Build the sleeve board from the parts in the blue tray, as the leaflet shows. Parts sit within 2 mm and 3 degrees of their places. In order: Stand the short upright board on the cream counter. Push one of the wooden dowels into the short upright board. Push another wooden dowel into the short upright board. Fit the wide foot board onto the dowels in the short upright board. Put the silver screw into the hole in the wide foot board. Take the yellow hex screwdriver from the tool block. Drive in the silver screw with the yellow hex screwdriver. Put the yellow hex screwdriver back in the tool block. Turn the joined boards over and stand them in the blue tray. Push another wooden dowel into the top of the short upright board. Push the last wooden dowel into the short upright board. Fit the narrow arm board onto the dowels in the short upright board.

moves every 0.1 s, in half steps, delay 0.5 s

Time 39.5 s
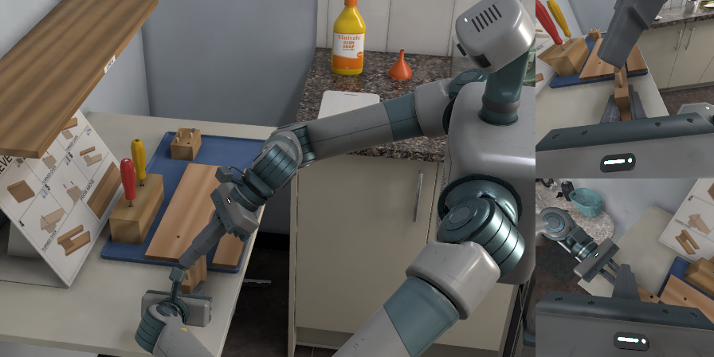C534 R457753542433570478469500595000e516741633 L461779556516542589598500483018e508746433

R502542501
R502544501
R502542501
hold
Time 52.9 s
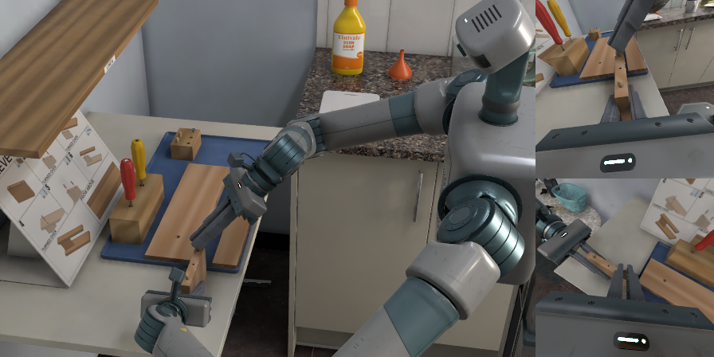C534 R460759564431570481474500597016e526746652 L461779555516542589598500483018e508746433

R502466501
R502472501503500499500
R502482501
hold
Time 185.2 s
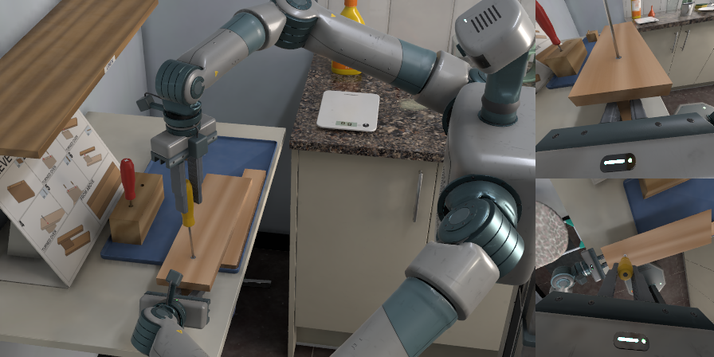C534 R460726553500600501563500578032e512657622 L461780555519541589598499480018e508746434

hold
hold
hold
R503498502500494500500
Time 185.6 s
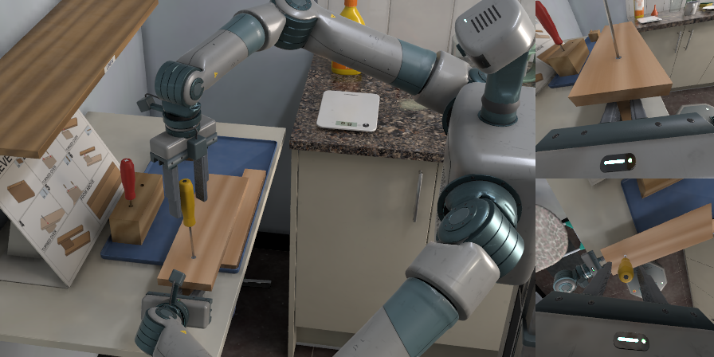C534 R460726554500600501565499576060e512657622 L461780555516541590598500482018e508746433

R503498502500462500500
R503498502500426500500
R502498504500398500500e491520499
R502500504501386498500
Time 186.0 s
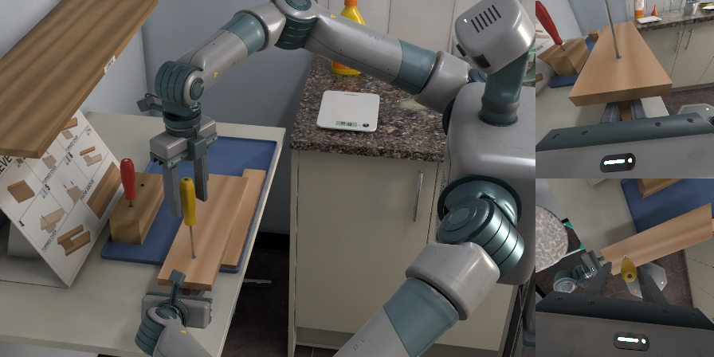C534 R460726554500600501566499576060e512657622 L461780555516541590598500482018e508746433

R501500503501382498500
R502498501500380500500
R503498502500380500500
R503498502500386500500
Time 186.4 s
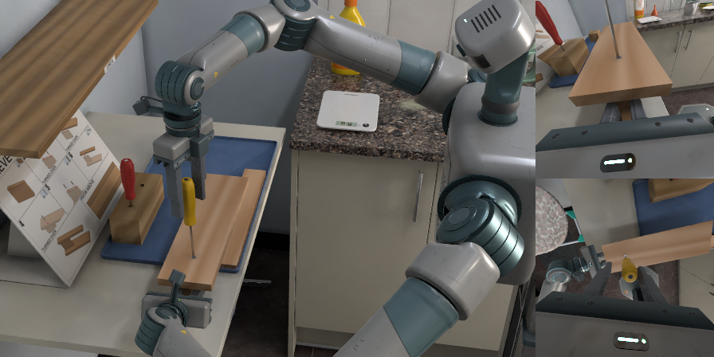C534 R460726553500600501545499589060e511658622 L461780555516541590598500482018e508746433

R501498503496416507500
R498498503489454514500
R495496504482482522500
R495496504477496528500
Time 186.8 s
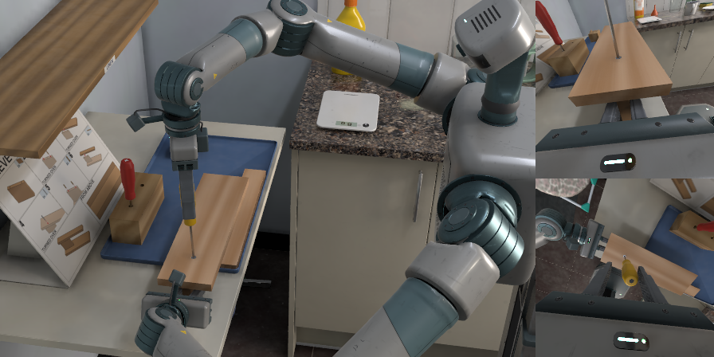C534 R460726554500600501480499598060e510661622 L461780555516541590598500482018e508746433

R494494503473500530500
R495494501472500532500
R496494500471500534500
R497494498471500534500
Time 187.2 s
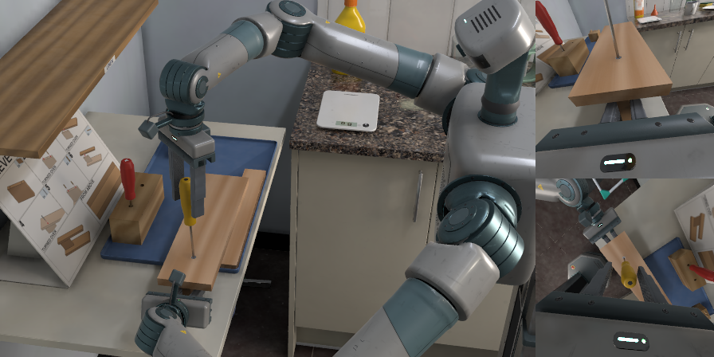C534 R460726554495600497440499580060e510664626 L461780555516541590598500482018e508746433

R497494498471502534500
R498494496471500534500e525530573
R499494497471500534500
R499494497472500532500
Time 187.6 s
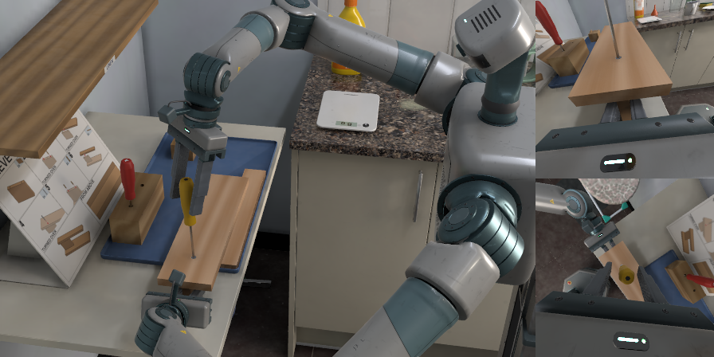C534 R458726554478596483439500580060e513665639 L461780555516541590598500482018e508746433

R501494498474500529500
R501494498477500523500
hold
hold
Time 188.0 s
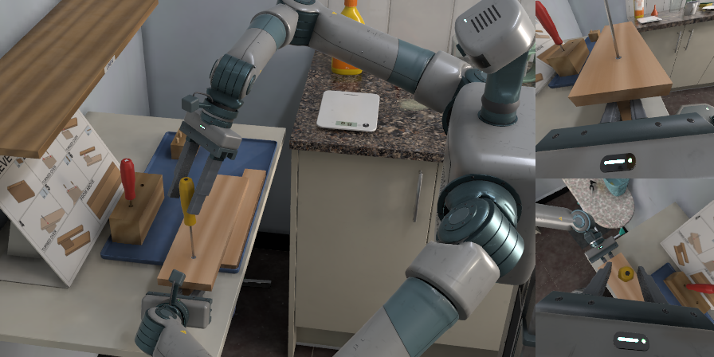C534 R457725553460586468440502580060e516669652 L461780555516541590598500482018e508746433

R503496499498500503500
R503498499499500502460
R503498499499500502460
R503500502500500500460
